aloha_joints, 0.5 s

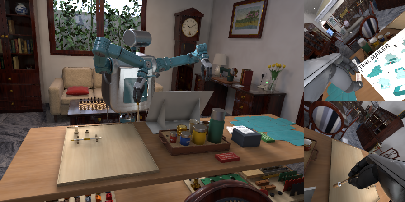R joints 128 22 -115 117 88 -97 144, 445 -144 1038, 0 0 -100, 57 -82 0, 2, tips 14 38 124, 23 52 125, 6 58 126. L joints 147 77 -115 113 93 -73 26, 469 362 1152, 0 0 -100, -98 17 0, 29, tips 15 -25 124, 24 -69 126, 6 -69 126. Torso joints 296. Base. Camera 1510 -737 1391, -81 52 -28, 53 85 6
[2.568, 1.337, -2.015, 1.970, 1.617, -1.281, 0.461, 0.30, 0.015, -0.025, 0.124, 0.024, -0.069, 0.126, 0.006, -0.069, 0.126, 2.235, 0.376, -1.999, 2.049, 1.541, -1.690, 2.514, 0.02, 0.014, 0.038, 0.124, 0.023, 0.052, 0.125, 0.006, 0.058, 0.126, 0.296, 0.000, 0.000, 0.000]

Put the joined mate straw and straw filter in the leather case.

[2.568, 1.338, -2.015, 1.969, 1.616, -1.281, 0.459, 0.30, 0.015, -0.025, 0.124, 0.024, -0.069, 0.126, 0.006, -0.069, 0.126, 2.235, 0.374, -1.999, 2.048, 1.542, -1.690, 2.514, 0.00, 0.012, 0.049, 0.120, 0.023, 0.052, 0.125, 0.006, 0.048, 0.121, 0.296, 0.002, 0.007, 0.002]
